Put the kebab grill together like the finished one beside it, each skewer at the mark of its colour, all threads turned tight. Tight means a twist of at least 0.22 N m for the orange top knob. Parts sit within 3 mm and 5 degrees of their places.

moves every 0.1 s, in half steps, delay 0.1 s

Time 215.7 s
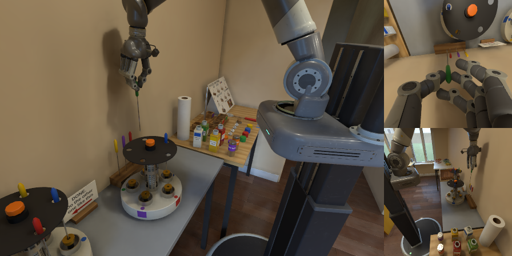C526 R445552456492599507430500428008t500484676i530524678m500516678r470488658e539445423

R517470446498570499500
R514474446500568497500
R507480446501568498500
R502486445500568500500
R501492444498568499500
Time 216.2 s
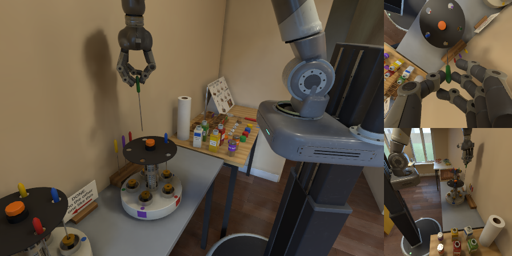C526 R449545441498599510401499488008t500484676i530524678m500516678r470488658e541443414

R498496444498570499500
R493500444498570499500
R492502443500568500500
R492504443500566500500
R493504451498558499500
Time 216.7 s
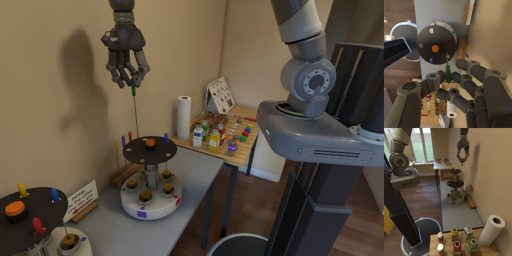C526 R447544425505600509415499552008t500484676i530524678m500516678r470488658e537445407

R493502461498548499500
R495502472500536500500
R497502480500524500500
R499500487500512500500
hold
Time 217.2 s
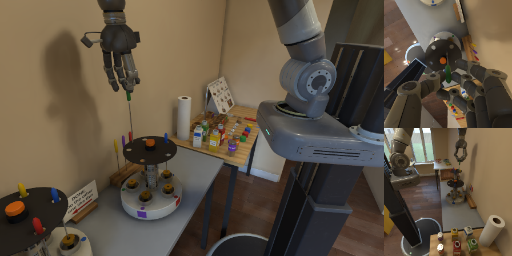C526 R446545416508599506439500580008t500484676i530524678m500516678r470488658e534446404

hold
hold
R490510507502500501500
R479522512504500501500
R479532512504500501500
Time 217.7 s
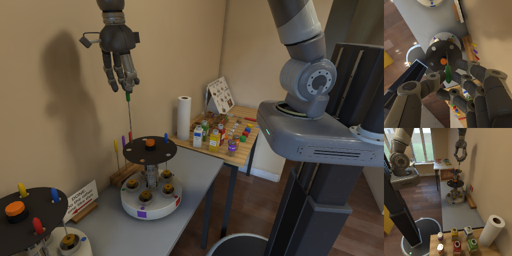C526 R445546417508599507440499580008t500484676i530524678m500516678r470488658e532448404

R484536508503500502500
R492546504
R499562502
R500574500
R500580500
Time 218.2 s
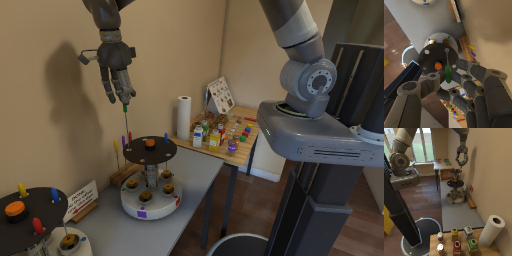C526 R442560419507599509440497580008t500484676i530524678m500516678r470488658e526452404

R501582498
R500580500
R500574500
R500562500
R501542498
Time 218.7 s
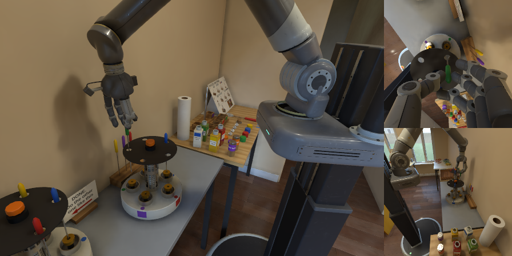C526 R442582419508599509440497580008t500484676i530524678m500516678r470488658e517459403

R503526500
hold
R500502500
hold
hold
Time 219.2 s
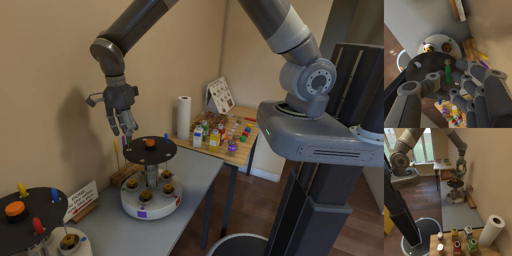C526 R442587419507599509440497580008t500484676i530524678m500516678r470488658e516460403

R501510498
R501522498503500500500
R501528498
R498530499
R500534500
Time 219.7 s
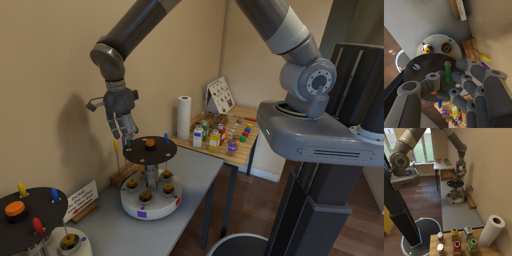C526 R442592418507599510440496580008t500484676i530524678m500516678r470488658e513463402

R500538500
R501532498502500501500
R500520497
R501510498
hold
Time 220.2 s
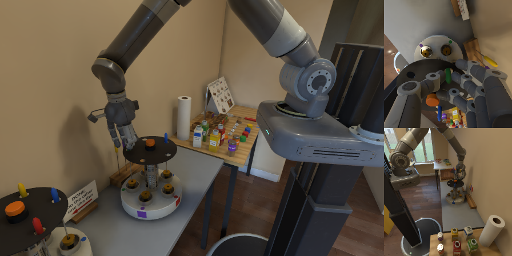C526 R442600418507599511440495580008t500484676i530524678m500516678r470488658e510466402

hold
Rt500485500m500508500
Rt500488498m500507499
Rt500489497m500507499
Rt500493500m500507500
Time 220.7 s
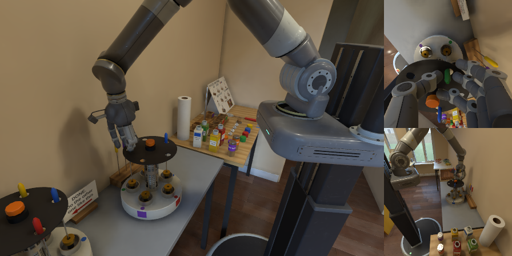C526 R442601418507599511440495580024t500474674i530524678m500522677r470488658e510466402

Rt500498501m500503501
Rt500500502
Rt500502501
hold
hold
hold
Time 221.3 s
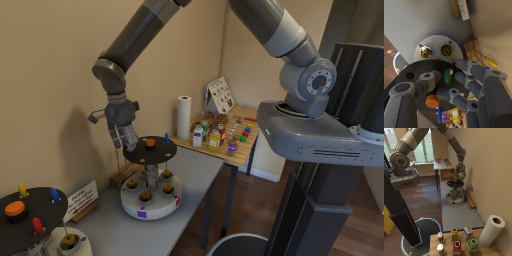C526 R442600418507599511440495580029t500473676i530524678m500525678r470488658e510466402

R500478500500492500500t500501500m500499499r500528516
R499458504500480500500
R502448514500466500500r500526513
R503450524500454500500r500518508
R502452536498442499500
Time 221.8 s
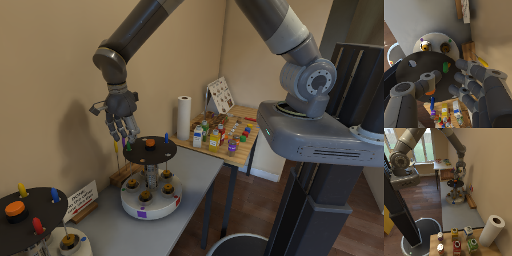C526 R442590421503599512422495562027t500474676i530524678m500524677r470517675e516460405

R500456542500434497500
R500460549500432497500
R500466549500432497500
R498476550500430497500
R496486551498428499500
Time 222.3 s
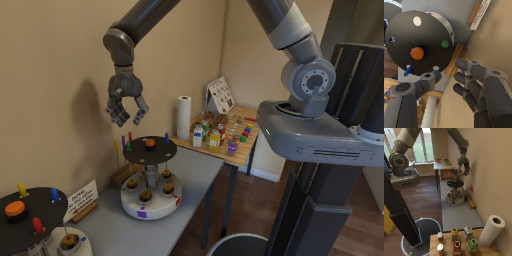C526 R442580434497599512400497501027t500474676i530524678m500524677r470524678e524454416

R494496550498430499500
R492506549501430498500
R489520546501430498500
R488530545501430498500
R486540547500430500500
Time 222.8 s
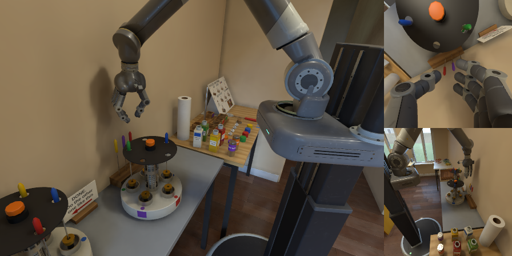C526 R439583447492599508423499437027t500474676i530524678m500524677r470524678e524457429

R485546546500428500500
R483550544501428498500
R483552542501432498500
R483550537500438500500
R487544532502444501500
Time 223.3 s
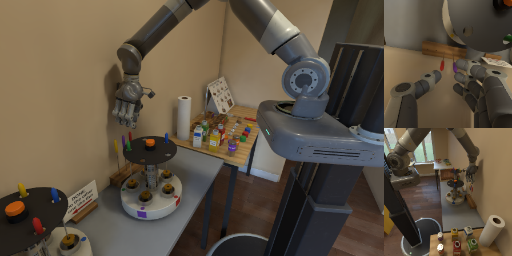C526 R434597459490600502478500402027t500474676i530524678m500524677r470524678e519469446

R491532526502458501500
R494522515500474500500
R495510507499486502500
hold
hold
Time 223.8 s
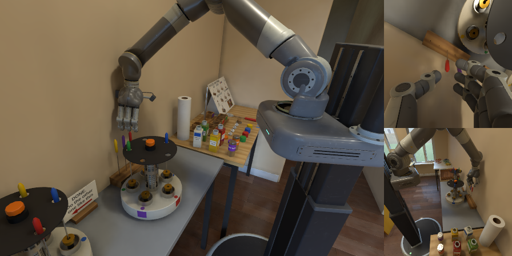C526 R433602463489599500502500400027t500474676i530524678m500524677r470524678e518474452

R501500498
Rr500492500
Rr500484494
Rr500484494
Rr500485493
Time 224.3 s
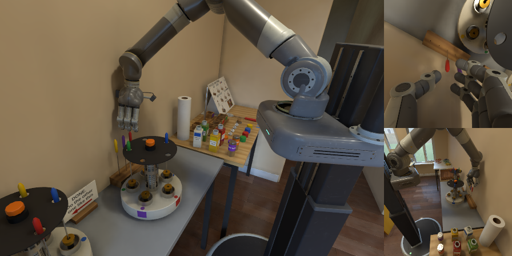C526 R433602463489599500502500400027t500474676i530524678m500524677r470511674e518474452

Rr500485492
Rr500486492
Rr500487492
Rr500491493
Rr500494494
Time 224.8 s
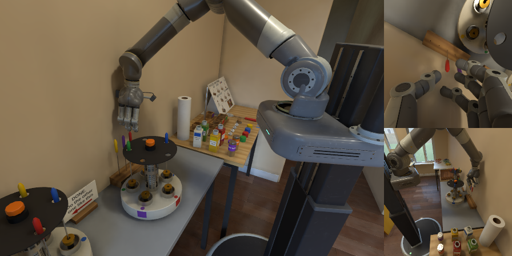C526 R433602463489599500502500400027t500474676i530524678m500524677r470491663e518474452

Rm500500501r500496495
hold
Rr500499498
hold
R500502500
R497516500
R494530501501502498500
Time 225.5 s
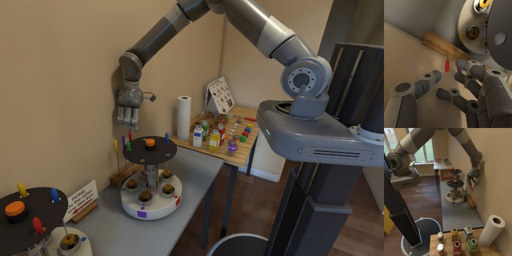C526 R433604463489599500502500400027t500474676i530524678m500524678r470488658e518475452

R494540501
R497544500
R500536500
R500522500
R500510500
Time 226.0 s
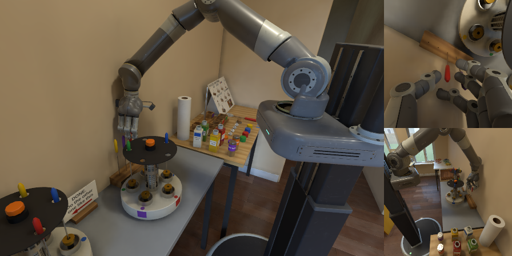C526 R432614463490600500501500400027t500474676i530524678m500524678r470488658e514481453

hold
hold
hold
Rt500509500m500491499
hold
Rt500508500m500492500
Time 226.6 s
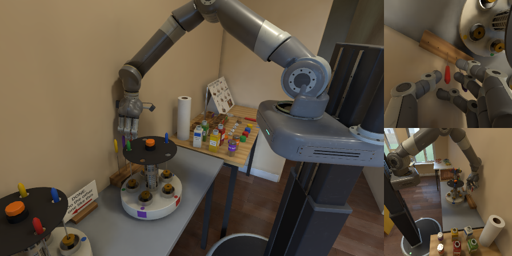C526 R432614463490599500501500400016t500479676i530524678m500518678r470488658e513481453

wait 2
Rt500503500m500497499
Rt500504500m500496499
Rt500505500m500495499
Rt500505499m500494498
Rt500505499m500493498
Rt500504498m500492497
hold
R500496497
R498478499
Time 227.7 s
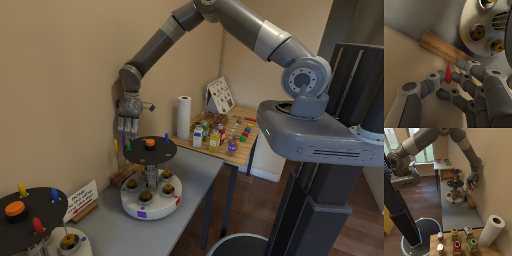C526 R432614463490599500501500400008t500483676i530524678m500515679r470488658e514481453

R500456500
R500436500
R501426498t500498500m500504501
R501410498
R504398498
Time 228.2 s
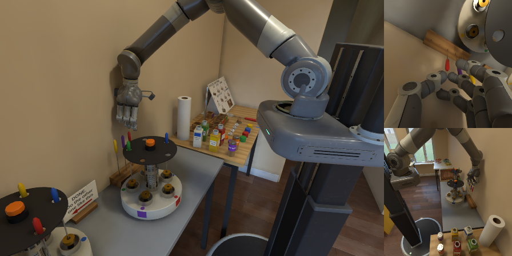C526 R432596463490599500501500400004t500485675i530524678m500512677r470488658e520471450

R504430498
hold
R497504500
hold
hold
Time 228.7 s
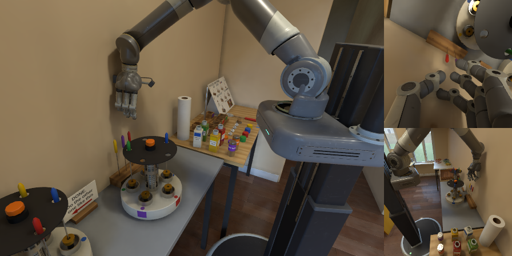C526 R432587462490599500501500400008t500483676i530524678m500515678r470488658e523467449

R503504495t500496500i500495500m500504500r500512510
R506514492t500491500i500500501m500510500r500530517
R507526490t500491500m500509500r500529516
R507532493i500502500r500525511
R505538496r500514506
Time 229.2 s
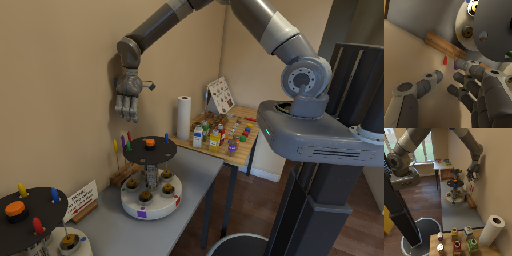C526 R434592460490600500501500400025t500475676i530523678m500523678r470517675e522468449

R500538503
R499536509r500503501
R496532512499498502500
R497524510
R498516506
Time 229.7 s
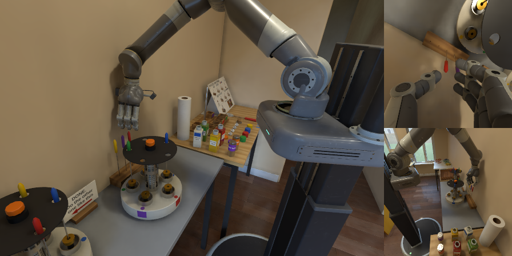C526 R433601462490599499502500400027t500474676i530524678m500524678r470524678e519473452

R499508502
hold
hold
hold
Rr500485495
Rr500484494
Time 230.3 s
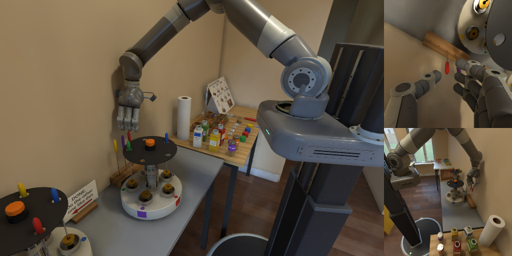C526 R433602463489599500502500400027t500474676i530524678m500524678r470522677e518474452

Rr500484494
Rr500485493
Rr500486492
Rr500486492
Rr500488492
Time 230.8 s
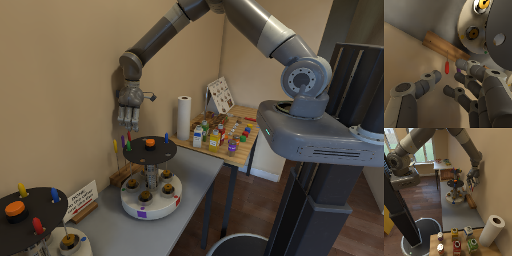C526 R433602463489599500502500400027t500474676i530524678m500524678r470497666e518474452

Rr500491493
Rr500495494
hold
Rr500499498
hold
R497502500
R492514501500494500500
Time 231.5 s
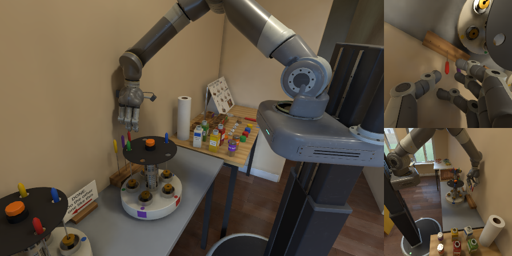C526 R433602463489599500502500400027t500474676i530524678m500524678r470488658e518474452

R486528502500488500500
R486540502500490500500
R493544500
R497536500502498501500
R499524502
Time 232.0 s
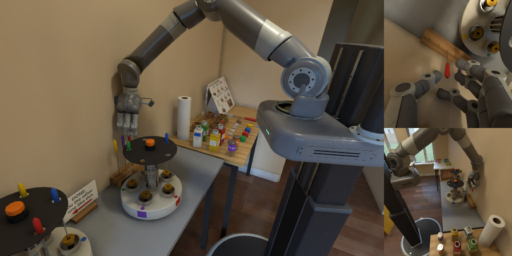C526 R431612463490599499508500400027t500474676i530524678m500524678r470488658e514481454

R499512502r500499500
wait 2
Rr500498500
hold
R496500502
Rr500500499
R493500503
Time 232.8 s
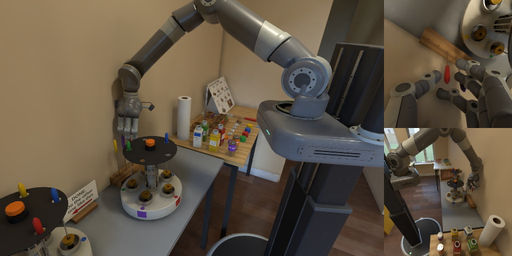C526 R431614463489599499508500400027t500474676i530524678m500524678r470488658e513482454

Rr500501499
Rr500500499
hold
Rt500510500m500491500r500498499
Rt500514500
Rm500492500r500496500
hold
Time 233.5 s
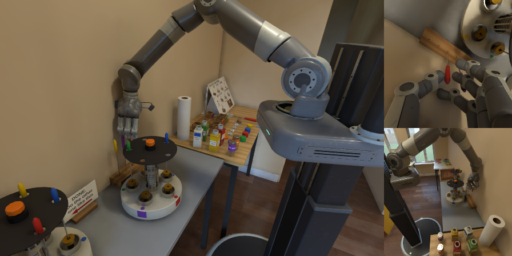C526 R431614463490599499508500400010t500483676i530524678m500517678r470489658e513482454

Rt500506500m500497500r500495500
Rm500494499r500495499
Rt500505499m500492498
Rm500489497r500496497
Rm500488496r500497496
Rm500487494r500498495
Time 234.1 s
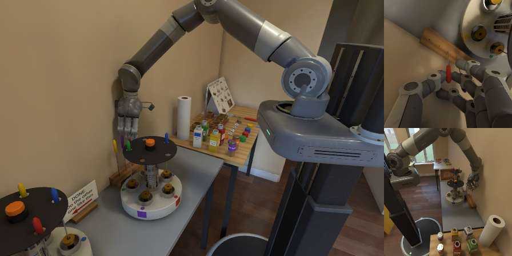C526 R431614463489599499509500400008t500485677i530524678m500516679r470487659e513482454

hold
hold
hold
R494478501
R494454501
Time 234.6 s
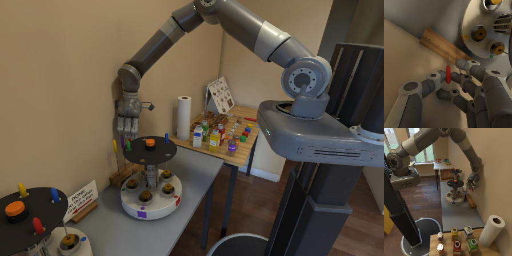C526 R431613463490599499509500400008t500484678i530524678m500515678r470489657e514482454

R496434502m500499500r500498501
R498420503r500497501
R499402502r500496500
R500386497m500495499r500494497
R507378490m500492498r500494495
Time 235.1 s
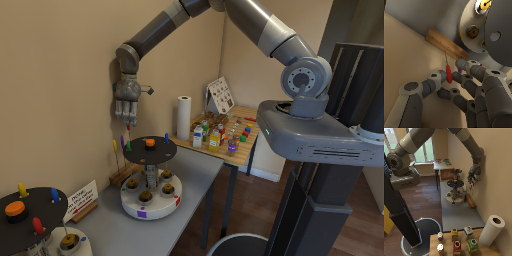C526 R431589463489599499509500400009t500485677i530524678m500518679r470488660e521469450

R517378483500502500500m500489496r500495494
R530384472m500496498r500503500
R540390465500502497500m500494497
R550396454m500492496
R557402447498504499500m500489495
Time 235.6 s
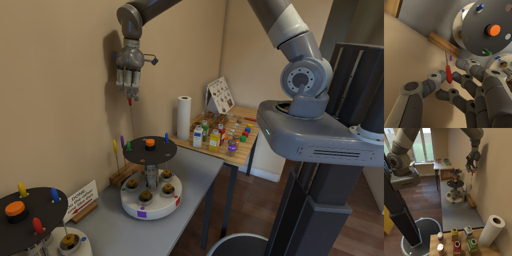C526 R439558454489599500507501400008t500485677i530524678m500517679r470487657e537451440

R562410444m500487495
R568418438500504497500m500486495
R573430432500504497500
R579446426498504499500
R581470427498504499500
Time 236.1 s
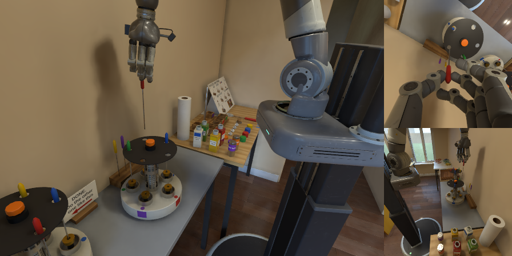C526 R458538437488599500503501400008t500484678i530524678m500515678r470488658e559437422

R577492430
R571518435500502497500
R564538440
R550538454
R532528472
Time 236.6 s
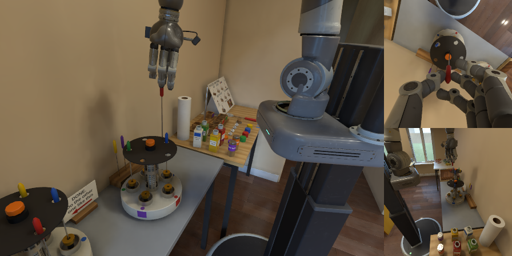C526 R477543420489599501502501400008t500484678i530524678m500515678r470488658e573433408

R515516489
hold
hold
hold
R506510487
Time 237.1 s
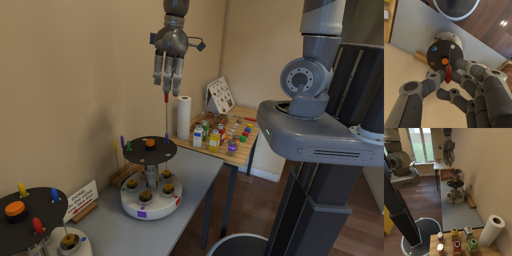C526 R479545419489599500502500400008t500484678i530524678m500515678r470488658e574433407

R510522475503500500500
R510528475504500501500
R508532481
R506546492502500501500
R501560498
